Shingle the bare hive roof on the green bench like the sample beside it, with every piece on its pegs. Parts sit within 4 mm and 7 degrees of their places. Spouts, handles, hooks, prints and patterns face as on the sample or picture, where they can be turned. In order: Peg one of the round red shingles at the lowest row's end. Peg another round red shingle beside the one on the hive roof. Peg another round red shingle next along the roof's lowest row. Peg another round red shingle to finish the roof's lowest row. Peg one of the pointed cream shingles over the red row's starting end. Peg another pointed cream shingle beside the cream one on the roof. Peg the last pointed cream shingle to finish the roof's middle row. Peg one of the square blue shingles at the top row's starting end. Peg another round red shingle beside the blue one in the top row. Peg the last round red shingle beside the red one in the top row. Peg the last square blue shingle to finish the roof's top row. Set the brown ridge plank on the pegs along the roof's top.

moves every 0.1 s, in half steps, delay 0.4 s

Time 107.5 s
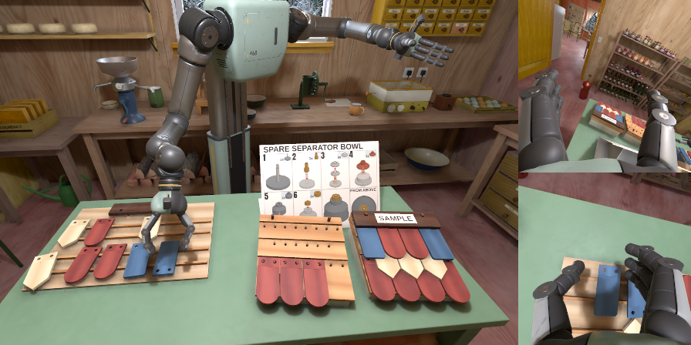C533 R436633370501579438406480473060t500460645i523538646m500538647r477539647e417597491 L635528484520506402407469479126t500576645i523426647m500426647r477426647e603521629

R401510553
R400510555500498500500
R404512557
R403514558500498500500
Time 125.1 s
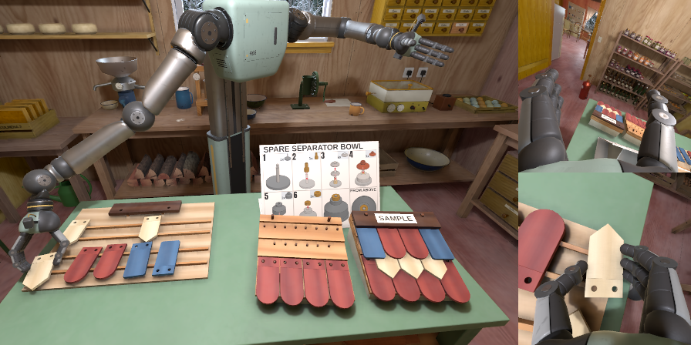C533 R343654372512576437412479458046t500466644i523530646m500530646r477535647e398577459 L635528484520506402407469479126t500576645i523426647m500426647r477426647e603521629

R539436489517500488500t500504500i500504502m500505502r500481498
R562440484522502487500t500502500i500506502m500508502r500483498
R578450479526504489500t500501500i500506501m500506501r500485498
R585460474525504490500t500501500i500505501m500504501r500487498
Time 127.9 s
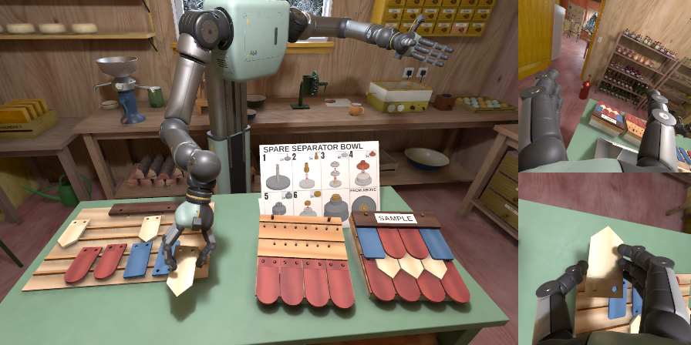C533 R457629356479584449408465481043t500466645i523527646m500527646r477535647e424593463 L635528484520506402407469479126t500576645i523426647m500426647r477426647e603521629

R604508530488504489500i500501501m500501501
R604510528490504488500t500504500r500492499
R602512525493504487500t500503500i500502500m500502501
R599516521496504487500
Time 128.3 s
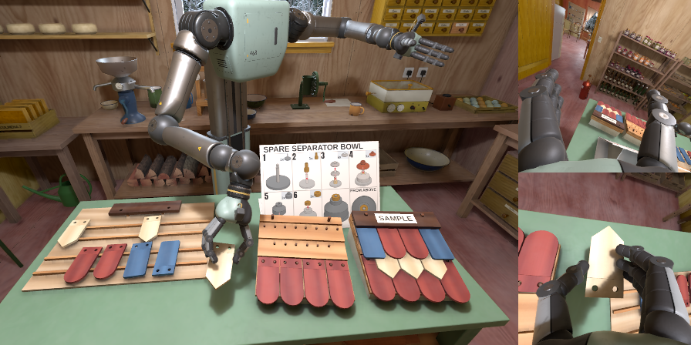C533 R480630360478577440407465490040t500467645i523525645m500525646r477536647e420586452 L635528484520506402407469479126t500576645i523426647m500426647r477426647e603521629

R588518518499502488500t500503499r500493499e565502483
R560518510i500501500m500501500
R534516504
R513512502501498498500t500505499i500499500m500500499r500491498
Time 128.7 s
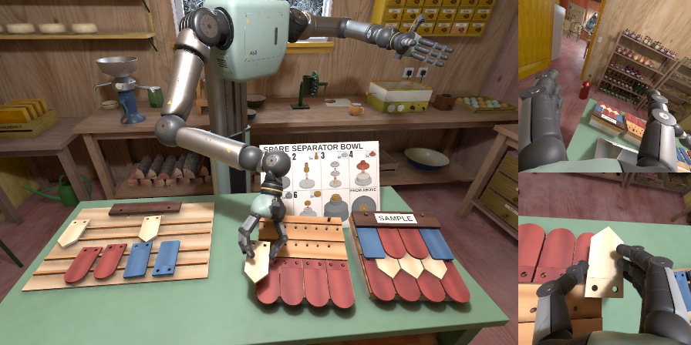C533 R502633365482574435404473496042t500466645i523526646m500527647r477535647e429582442 L635528484520506402407469479126t500576645i523426647m500426647r477426647e603521629

R502504501t500509498i500498499m500498499r500490498
Rt500510498i500497499m500497499r500490498
Rt500511498
Rt500510498r500489498
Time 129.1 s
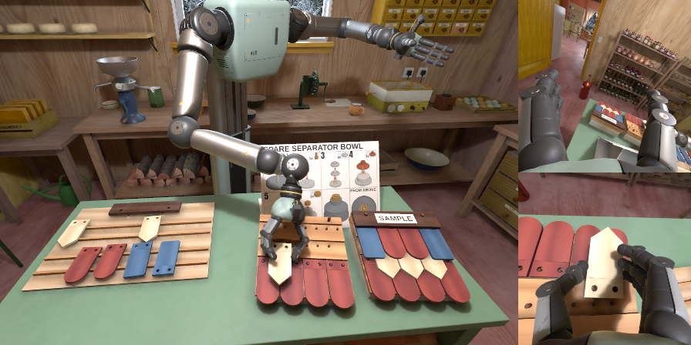C533 R514636367484574435403477497044t500466645i523527646m500527647r477535647e440582439 L635528484520506402407469479126t500576645i523426647m500426647r477426647e603521629

Rt500508499r500490499
Rt500506499i500501501m500501500r500491499
Rt500504500
Ri500502501m500502501r500492499
Rt500503499
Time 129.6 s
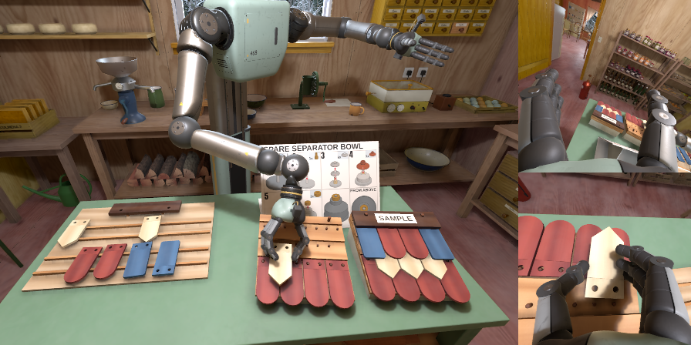C533 R514637367485575435403477496039t500467645i523525645m500525646r477535647e440582440 L635528484520506402407469479126t500576645i523426647m500426647r477426647e603521630

Rt500504499
Ri500501500m500501500
hold
R496498503t500505500m500500499r500491499
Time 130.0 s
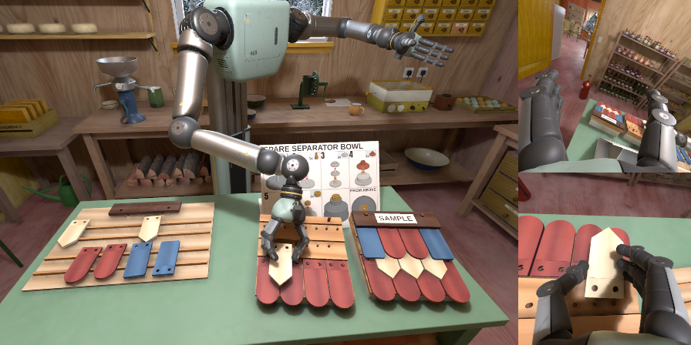C533 R514637367485575435403477496042t500466645i523526646m500526646r477536647e440582440 L635528484520506402407469479126t500576645i523426647m500426647r477426647e603521630

R498498508498498499500t500506499i500499500m500499500r500490499
R497498514495496497500t500507499
R496496525492496498500m500499500r500491499
R496498529492496498500r500492499
R497502523t500505499
R498508513t500504499i500501500m500501500r500493499
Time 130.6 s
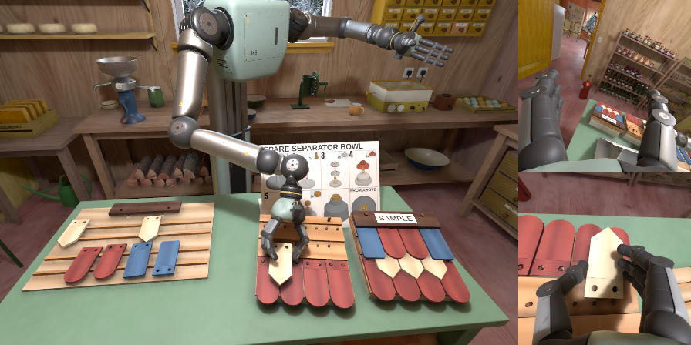C533 R514637367486574435403477496043t500466645i523527646m500527646r477535647e440582440 L635528484520506402407469479126t500576645i523426647m500426647r477426647e603521629

R499510506e507508508
R500510504t500503499m500502500e509510509
R498506504t500504499m500501500e505508507
Rt500507499i500499500m500499500r500491499e504504505
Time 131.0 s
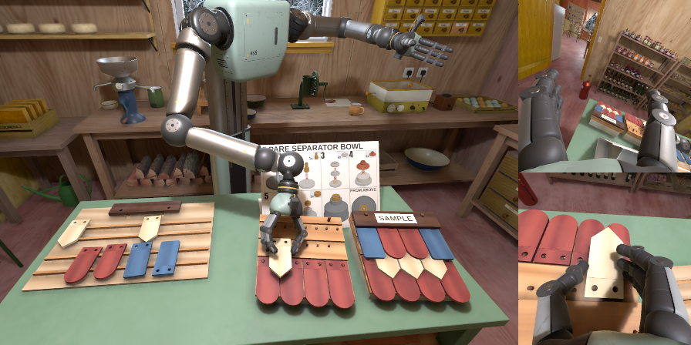C533 R514637373488571431403478494042t500466645i523526646m500526646r477535647e436580437 L635528484520506402407469479126t500576645i523426647m500426647r477426647e603521630

Rt500510498i500498499m500497499r500490498
Rt500511498i500497499r500489498
Rt500509499m500498500r500490499
Rt500507499i500499500r500491498
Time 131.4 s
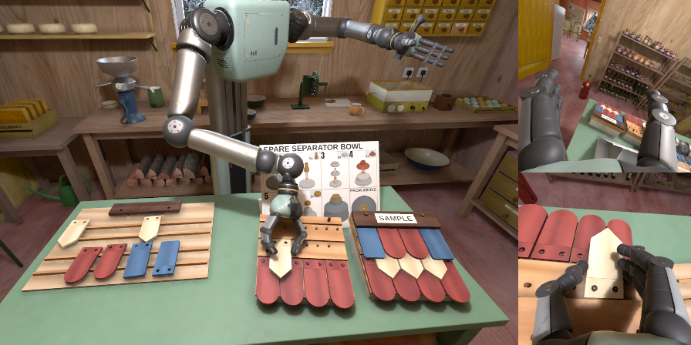C533 R514639373488571431403478494044t500466645i523527646m500527646r477535647e437581439 L635528484520506402407469479126t500576645i523426647m500426647r477426647e603521629

Rt500505499i500501500m500501500
Rt500504500i500502501r500491499
Rt500503499m500502500r500494499
Rt500501500i500499500m500500501r500498500
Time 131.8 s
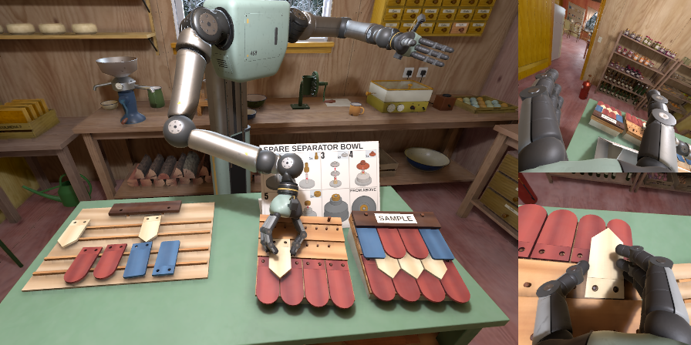C533 R514639373488571431403478494039t500467645i523524646m500525646r477536647e437581439 L635528484520506402407469479126t500576645i523426647m500426647r477426647e603521629

Rt500501500i500499499m500499500r500501500
Rt500500499m500499500
R497496501t500499500i500501500m500501500r500501500
Ri500502500m500502500r500501500
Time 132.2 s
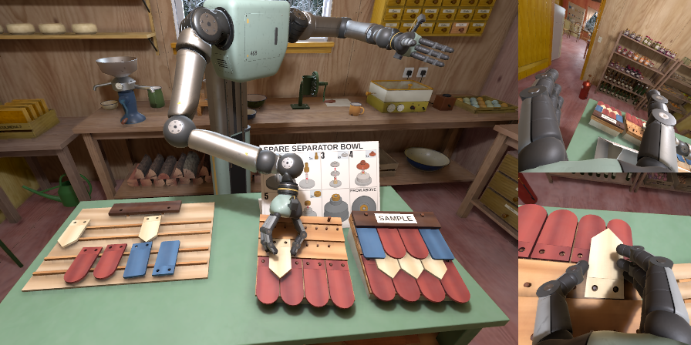C533 R514639373488571431403478494041t500467645i523526646m500526646r477535647e437581439 L635528484520506402407469479126t500576645i523426647m500426647r477426647e603521629

R497494501t500497500i500504500m500504500r500503500
R497484501t500494500i500510500m500509500r500506500
R491470500t500494500i500512501m500511501
R462462503504500497500r500503500
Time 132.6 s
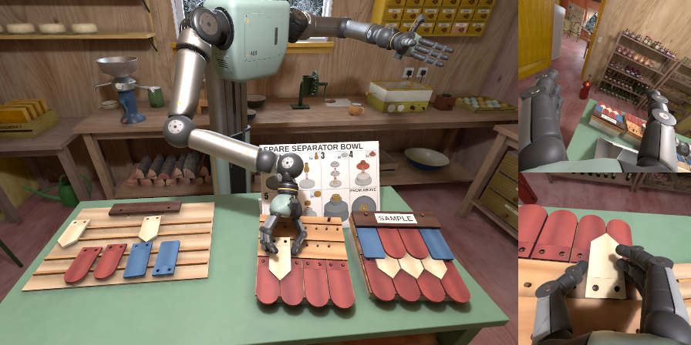C533 R514639373488571431403478494042t500465645i523525646m500526646r477538647e437581439 L635528484520506402407469479126t500576645i523426647m500426647r477426647e603521629

R429464507507500495500r500500499
R407474507506498492500t500499500m500503500r500498499
R396482506506498492500r500497500
R391488503505500494500i500501500
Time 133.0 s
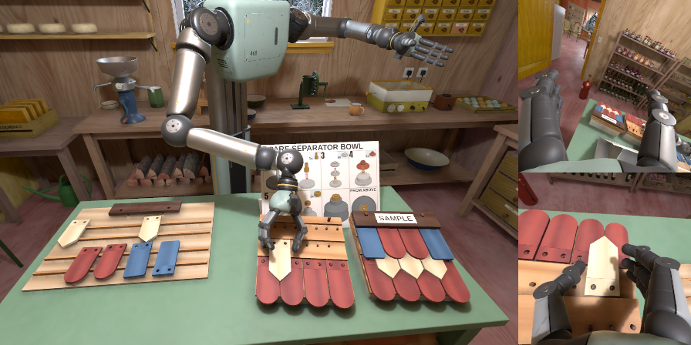C533 R513634374489572431403479494056t500461645i523535646m500535647r477543647e436580438 L635528484520506402407469479126t500576645i523426647m500426647r477426647e603521629

R392490501504500493500r500498500
R393492499501500494500e460530614
R391496498499500493500e479528617
R386496498498498495500e503530618
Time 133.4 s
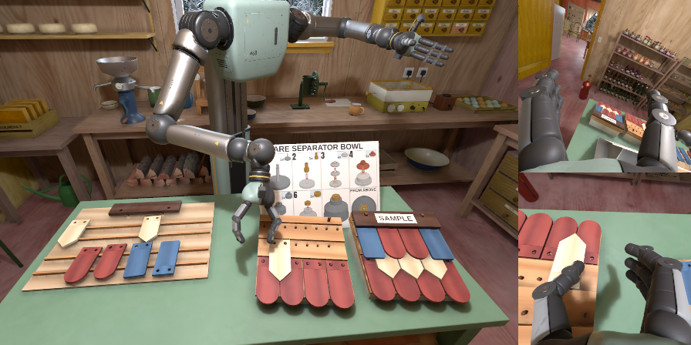C533 R493629375494576435402484491061t500460645i523538647m500539647r477541647e418584451 L635528484520506402407469479126t500576645i523426647m500426647r477426647e603521630

R386498500497498496500
R386498503495498497500
R387502506496498498500e533514573
R387504510496496498500e519506550
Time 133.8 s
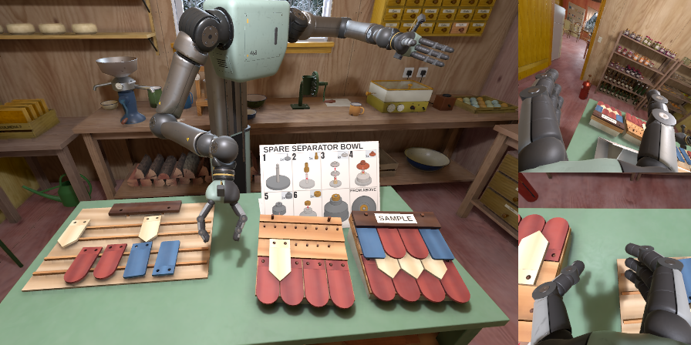C533 R473629376498577436401489490061t500460645i523538647m500539647r477539647e411592477 L635528484520506402407469479126t500576645i523426647m500426647r477426647e603521629

R388504513496496500500e500498536
R388506517497496501500e482490527
R392506519497496501500e467484521
R393506522496494503500e457478523
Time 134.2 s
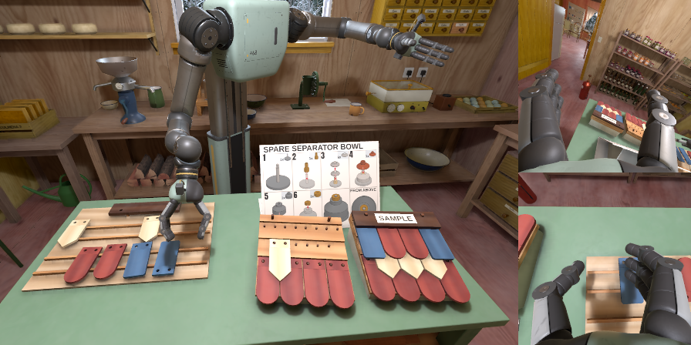C533 R446629377502576435401492487061t500460645i523539647m500539647r477539647e418597498 L635528484520506402407469479126t500576645i523426647m500426647r477426647e603521629

R393506524498494504500
R392506526500494504500
R395510530499494506500
R396510532499494506500
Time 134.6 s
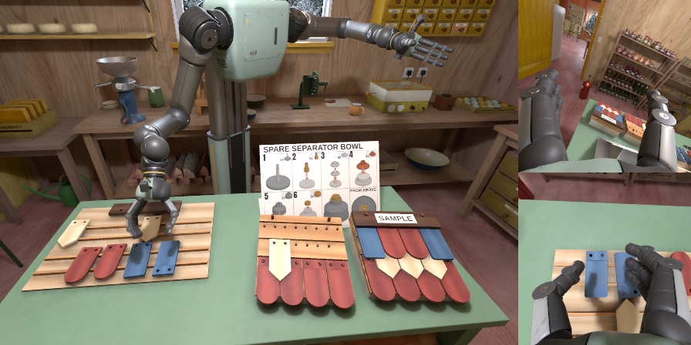C533 R423630381504574433402491484061t500460645i523539647m500539647r477539647e415596505 L635528484520506402407469479126t500576645i523426647m500426647r477426647e603521629

R397510535502494505500
R397512535502492505500
R396514537501492507500
R396516537503494508500
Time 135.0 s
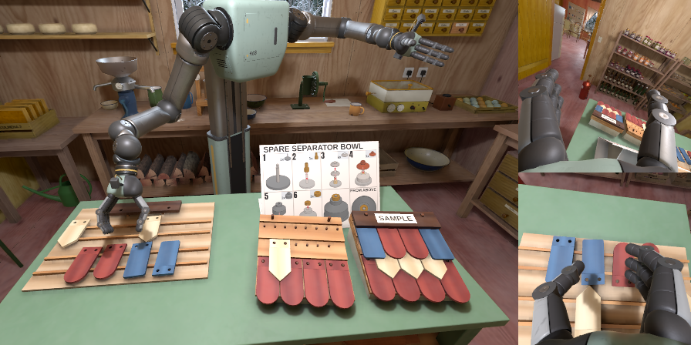C533 R403632386505573432403487479061t500460645i523539647m500539647r477539647e405590511 L635528484520506402407469479126t500576645i523426647m500426647r477426647e603521629

R399518536505494507500
R399520536506494505500
R401522535504496505500
R406528531504496505500
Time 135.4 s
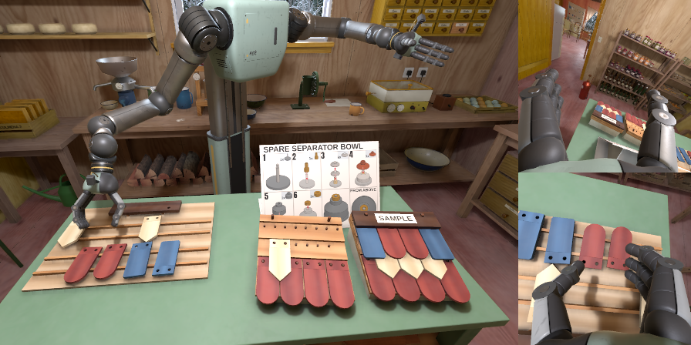C533 R378635394505574433405482473061t500460645i523539647m500539647r477539647e397583514 L635528484520506402407469479126t500576645i523426647m500426647r477426647e604521629

R418532525
R444532517502500501500
R469528509
R490514502
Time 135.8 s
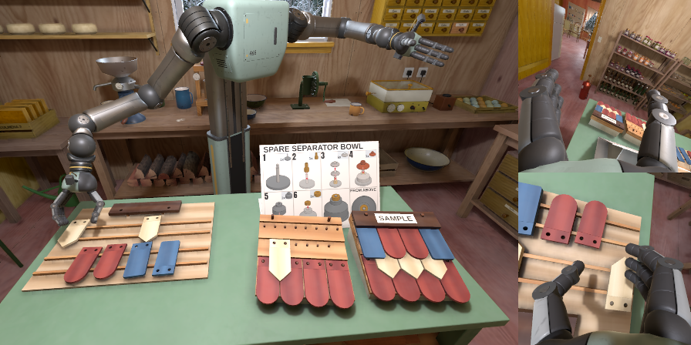C533 R356640402505577436407480469061t500460645i523539647m500539647r477539647e389576514 L635528484520506402407469479126t500576645i523426647m500426647r477426647e604521629

R497504501
hold
hold
hold
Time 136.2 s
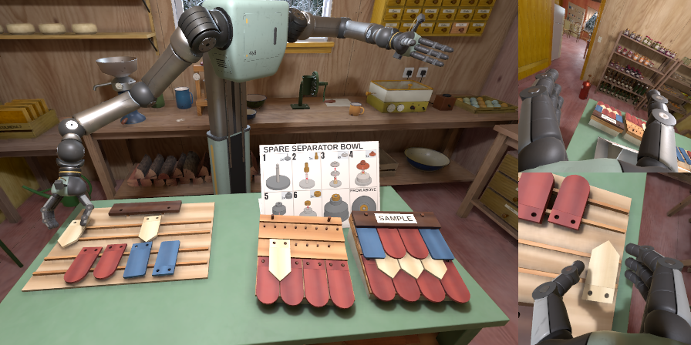C533 R345646404505578437408480468061t500460645i523539647m500539647r477539647e384573509 L635528484520506402407469479126t500576645i523426647m500426647r477426647e604521629

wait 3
R500506500
R501516498
R501526498
R501532498502500501500t500502500i500498500m500498500r500498500
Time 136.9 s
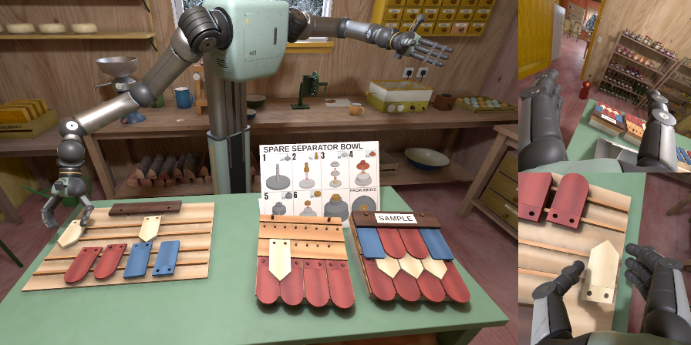C533 R345646404504578437407479468061t500460645i523539647m500539647r477539647e384573509 L635528484520506402407469479126t500576645i523426647m500426647r477426647e604521629

R501528498t500505500i500495500m500495500r500495500
R500520500
Rt500505500i500495500m500495500r500495500
R499502502t500505500i500495500m500495500r500495500
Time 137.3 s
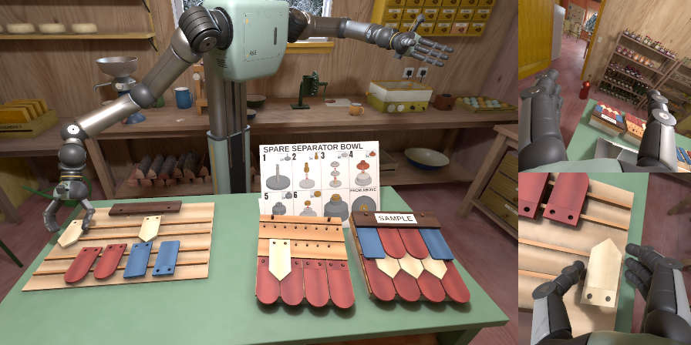C533 R345650404504578437407479468061t500460645i523539647m500539647r477539647e385574508 L635528484520506402407469479126t500576645i523426647m500426647r477426647e604521629

Rt500501500i500499500m500499500r500499500
Rt500513497i500495499m500494499r500494499
Rt500525492i500489497m500488497r500487497
R500496500t500533488i500484496m500484496r500481496
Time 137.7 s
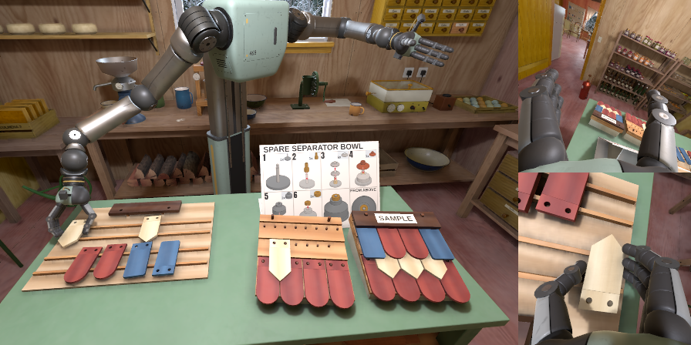C533 R345654404504578438408479468052t500464645i523533647m500534647r477535647e386575506 L635528484520506402407469479126t500576645i523426647m500426647r477426647e604521629

R500484500t500525491i500490497m500490497r500479495
R502470501t500519494i500494499m500494499r500477496
R517448493t500510498i500501501m500502501r500479497
R540436482t500505500i500505502m500506502r500482498
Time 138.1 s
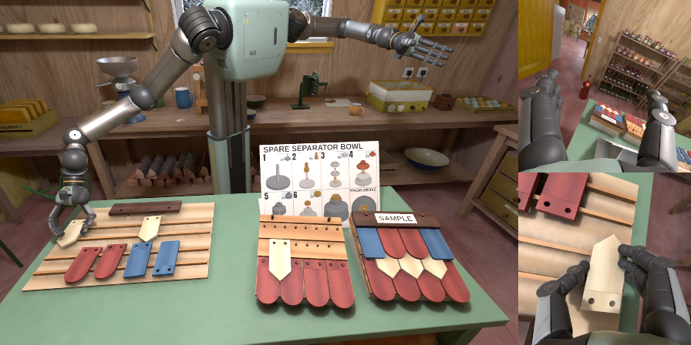C533 R345654404504578438408479468041t500469644i523528646m500528646r477536647e386575506 L635528484520506402407469479126t500576645i523426647m500426647r477426647e604521629

R564438472t500502500i500507502m500508502r500484498
R581448465t500501500i500506502m500508502r500486498
R589460458498500499500t500501500i500505502r500487499e515516501
R592470457498502499500t500501500i500504501m500500501r500489499e517518493
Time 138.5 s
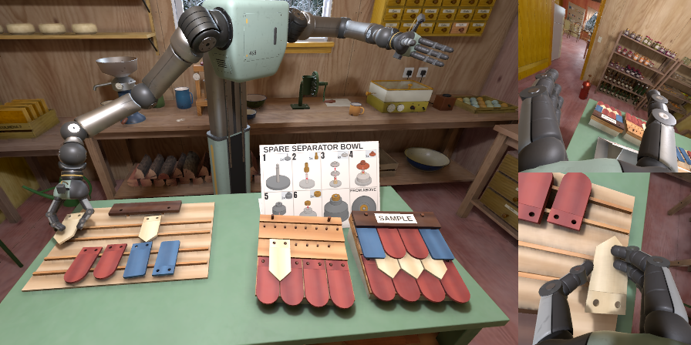C533 R348646402504578438408479468029t500474643i523518644m500521644r477541647e385574508 L635528484520506402407469479126t500576645i523426647m500426647r477426647e604521629

R593476453t500501500m500499500
R594480451498502499500t500503500
R595482454m500499500r500489499
R596484457498502499500t500506499i500499500m500498500
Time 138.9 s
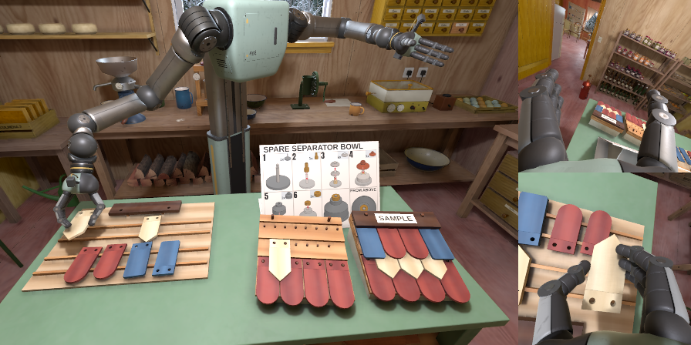C533 R366636395504578437407479469042t500469645i523526646m500529646r477537647e388577511 L635528484520506402407469479126t500576645i523426647m500426647r477426647e604521629

R596486457
R597488459498502499500r500492499
R599490460497502501500t500506499
R597492464t500505499i500501500m500501500e529522465
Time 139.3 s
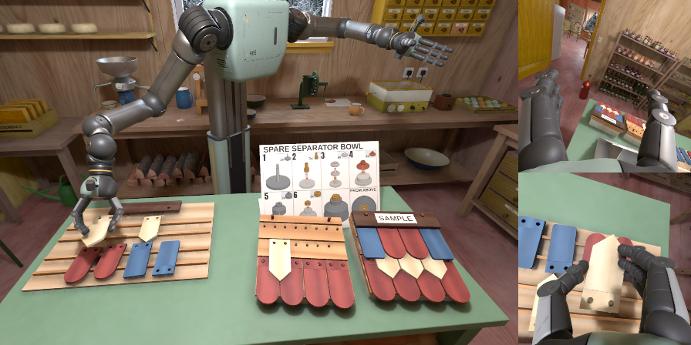C533 R387632384503578437407479470043t500467645i523528646m500528646r477535647e393582506 L635528484520506402407469479126t500576645i523426647m500426647r477426647e604521629

R599492468498502499500t500504499r500493499e529520465
R600492470498504499500m500502500e532520467
R600494475e532518467
R604494477498502499500t500506499m500500499r500491498e526512466
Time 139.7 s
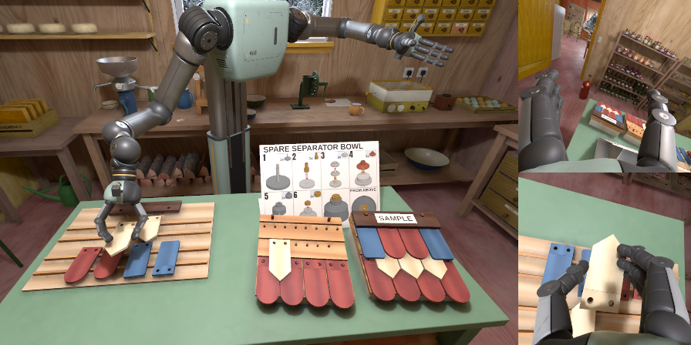C533 R406630376501577436406478472041t500467645i523527646m500526646r477535647e400588499 L635528484520507402407469479126t500576645i523426647m500426647r477426647e604521629

R605496479498502499500t500508498i500499499m500498499r500490498e521508463
R603496483498502499500t500509498i500498499r500489498e513502457
R603498487498502499500m500498500
R604498490497502501500
